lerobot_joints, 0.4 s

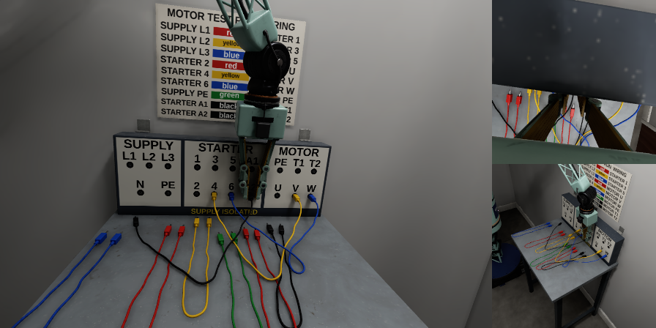R joints 33 52 89 11 36 -66, 797 -454 97, 11 6 -99, 41 -91 -1, 22. Torso joints 201. Base. Camera 155 -617 337, 93 27 -24, 29 -95 7
{"j1.pos": 33.0, "j2.pos": 52.2, "j3.pos": 89.2, "j4.pos": 11.0, "j5.pos": 35.5, "j6.pos": -66.3, "grip.pos": 13, "t1.pos": 200.8, "forward.pos": 0.0, "left.pos": 0.0, "turn_left.pos": 0.0}

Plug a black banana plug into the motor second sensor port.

{"j1.pos": 31.9, "j2.pos": 48.1, "j3.pos": 95.6, "j4.pos": 12.6, "j5.pos": 33.1, "j6.pos": -69.0, "grip.pos": 13, "t1.pos": 200.9, "forward.pos": 0.0, "left.pos": 0.0, "turn_left.pos": 0.0}
